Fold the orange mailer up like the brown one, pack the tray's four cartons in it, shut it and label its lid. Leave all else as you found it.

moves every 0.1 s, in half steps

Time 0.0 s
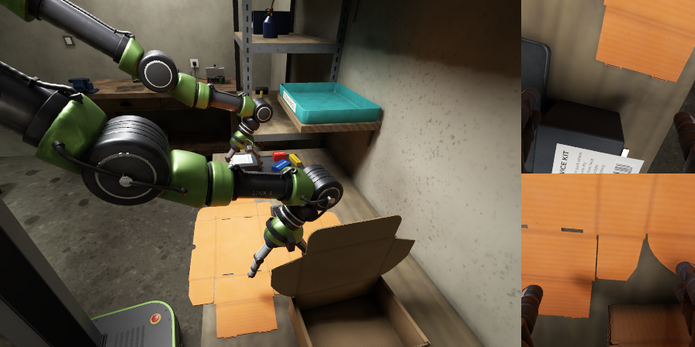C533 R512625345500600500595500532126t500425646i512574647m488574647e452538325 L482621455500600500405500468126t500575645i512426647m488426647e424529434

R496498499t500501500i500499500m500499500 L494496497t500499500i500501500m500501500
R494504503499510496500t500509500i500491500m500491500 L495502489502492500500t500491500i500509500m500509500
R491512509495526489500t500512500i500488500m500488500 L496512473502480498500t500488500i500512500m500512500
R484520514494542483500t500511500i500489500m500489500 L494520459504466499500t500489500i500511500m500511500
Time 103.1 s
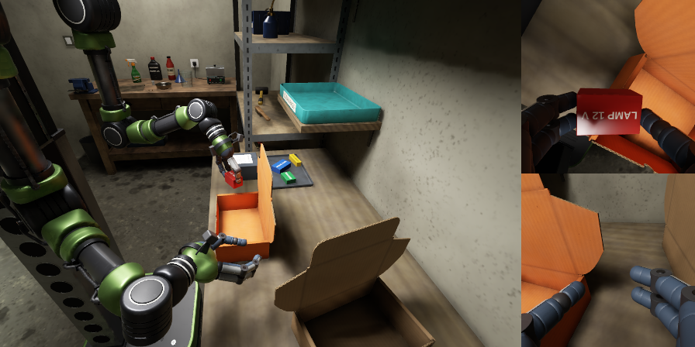C533 R492611342581534548550503413044t500469645i512530647m488530647e385585350 L475612420523597498554486417056t500537645i512464647m488464646e372585456

L503516333498560500500
L508524344500558500500
L511532362500554500500
L510540398500542502500
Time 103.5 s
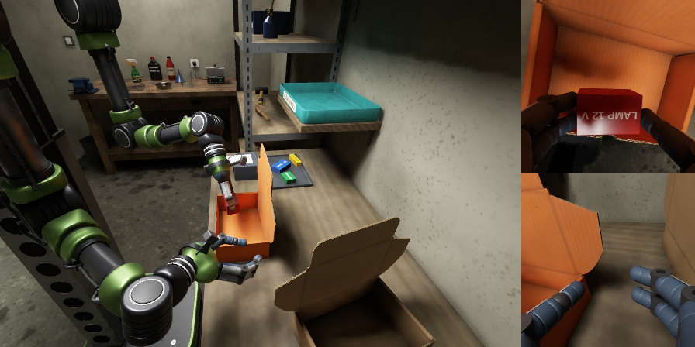C533 R492611342581534548550503413044t500469645i512530647m488530647e385585350 L476616393521597491522487403056t500537645i512464647m488464646e385585451

L506546444498526502500
L503554478
L499560496
L498566502
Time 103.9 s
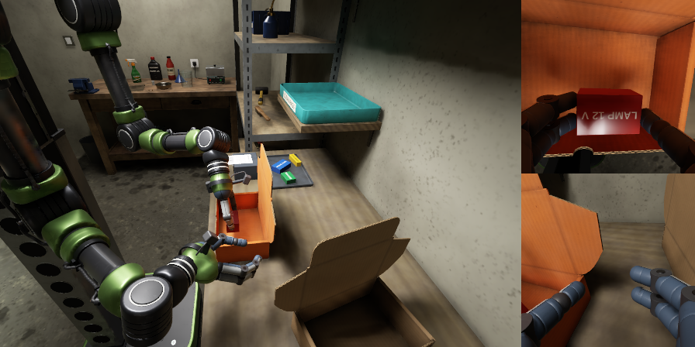C533 R492611342581534548550503413044t500469645i512530647m488530647e385585350 L477625385519598488511486402056t500537645i512464647m488464646e389584448

L498574502
L498564502
L498538502
hold
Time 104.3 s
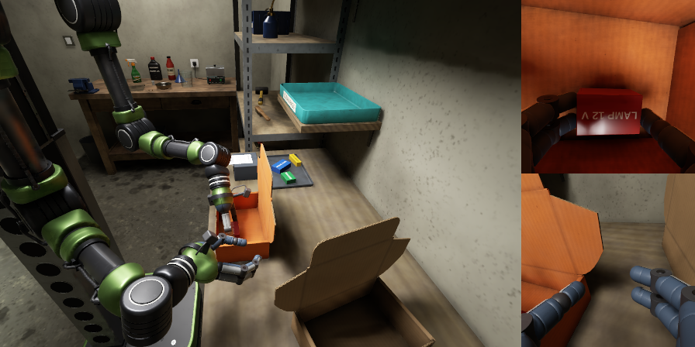C533 R492611342581534548550503413044t500469645i512530647m488530647e385585350 L477636385519598488511486402056t500537645i512464647m488464646e388584449

hold
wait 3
Lt500496500i500503500m500504500
Lt500499500i500501500m500501500
Lt500502500i500498500m500498500
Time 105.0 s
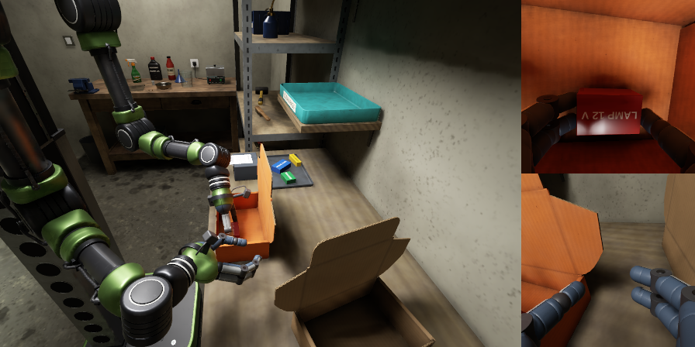C533 R492611342581534548550503413044t500469645i512530647m488530647e385585350 L477636385519598488511486402057t500538646i512463647m488464647e388584449

Lt500503500i500497500m500497500
Lt500504500i500496500m500496500
Lt500505500i500495500m500495500
hold
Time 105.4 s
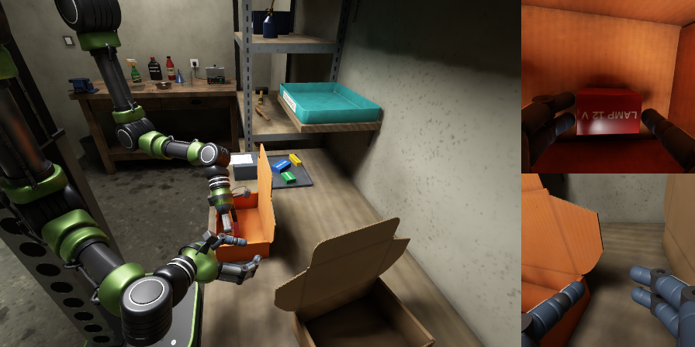C533 R492611342581534548550503413044t500469645i512530647m488530647e385585350 L477636385519598488511486402066t500543646i512459647m488459647e388584449

Lm500497500
hold
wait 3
L498492500
L498476500
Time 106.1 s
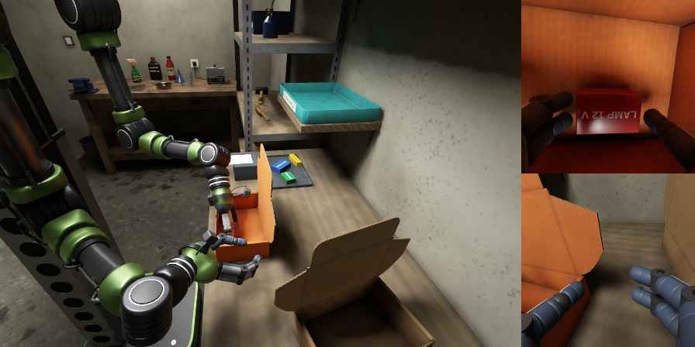C533 R492611342581534548550503413044t500469645i512530647m488530647e385585350 L477636385519598488511486402070t500544645i512457647m488457647e388584449

L498452500
L498422502
L494416511502498498500
L488428531502496498500
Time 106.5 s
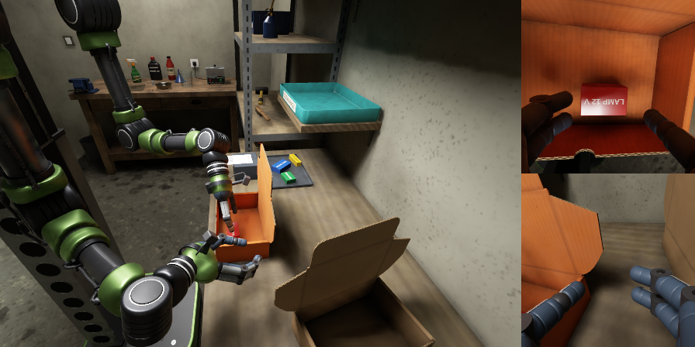C533 R492611342581534548550503413044t500469645i512530647m488530647e385585350 L477623386520597489511486402070t500544645i512457647m488457647e388584449

L472450569506490497500
L455462617511482493500
L439470659515474492500
L428476684518468488500
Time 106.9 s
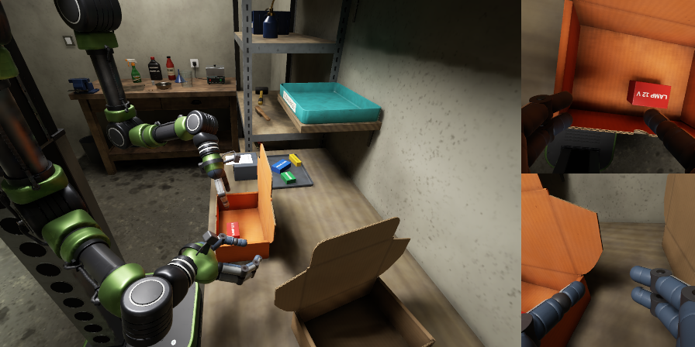C533 R492611342581534548550503413044t500469645i512530647m488530647e385585350 L469617408524597497522492403070t500544645i512457647m488457647e376585455

L428482682520466489500
L439488661520468489500
L469494639520468489500
L507500622520468489500
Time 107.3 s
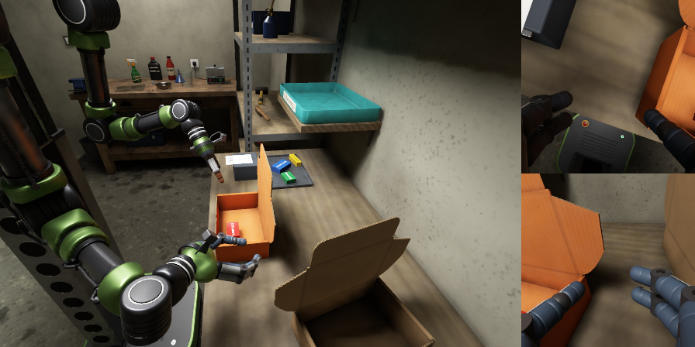C533 R492610342581534548550503413044t500469645i512530647m488530647e385585350 L460614436530595513541500409070t500544645i512457647m488457647e355583459

L554504619520466489500
L598508623522466489500
L637510630522466489500
L665510636522464487500
